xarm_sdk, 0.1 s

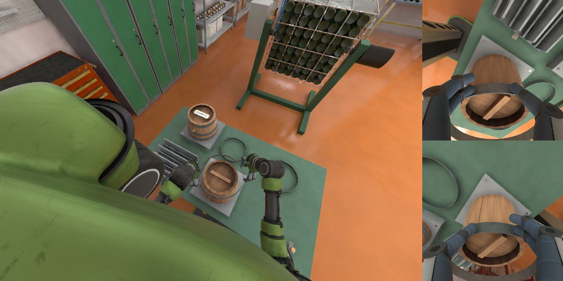R 401 -2 237, -11 15 -98, -73 -69 -2, 59, tips 0 -36 145, 12 37 146, -12 43 147. L 247 211 234, 8 -14 -99, 89 45 1, 61, tips 0 40 145, 12 -38 147, -12 -39 146. Base. Camera 89 34 1004, 44 25 -86, 50 -87 0
right.set_servo_cartesian([401.0, -1.6, 237.4, -178.9, 10.5, -46.3])
right.set_gripper_position(396)
right.move_thumb(0.0, -35.9, 144.9)
right.move_index(11.5, 36.7, 146.3)
right.move_middle(-11.5, 43.1, 146.7)
left.set_servo_cartesian([247.5, 211.0, 233.8, 179.4, 9.6, 116.7])
left.set_gripper_position(412)
left.move_thumb(0.0, 39.7, 145.4)
left.move_index(11.5, -38.3, 147.0)
left.move_middle(-11.5, -38.7, 146.5)
base.move(0.0, 0.0, 0.0)

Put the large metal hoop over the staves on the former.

right.set_servo_cartesian([396.1, 8.7, 207.8, -178.0, 12.3, -45.6])
right.set_gripper_position(416)
right.move_thumb(0.0, -40.4, 145.9)
right.move_index(11.5, 37.8, 146.3)
right.move_middle(-11.5, 38.7, 146.7)
left.set_servo_cartesian([255.8, 207.5, 208.8, 178.3, 11.0, 116.2])
left.set_gripper_position(400)
left.move_thumb(0.0, 41.2, 145.5)
left.move_index(11.5, -39.6, 147.0)
left.move_middle(-11.5, -29.8, 145.3)
